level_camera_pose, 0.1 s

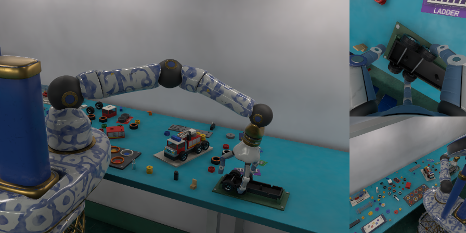R 233 713 1168, -20 98 9, 88 22 -42, 104, tips 0 -60 147, 53 30 146, -53 30 146. Base. Camera 757, 1 39 92, 100 -2 0
R558678542480598509588522458104t500500500i500500500m500500500 B500500500

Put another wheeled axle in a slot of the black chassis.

R558678542480598509588522458102i498501500m502500500
